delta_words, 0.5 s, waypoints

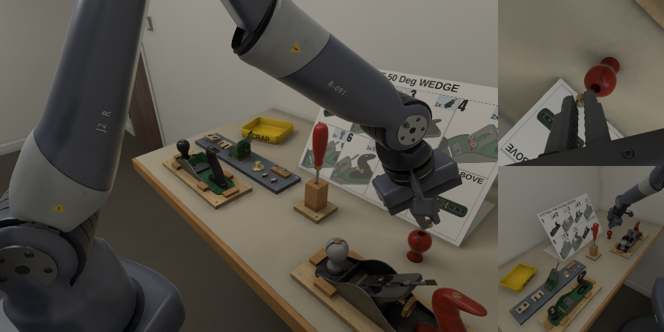R 283 367 405, 45 89 10, -89 46 -6, 10. Base. Camera 464, -3 51 86, 100 7 0

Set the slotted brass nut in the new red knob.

R left 2 down 6 tipaway 1 cw 2 close 5
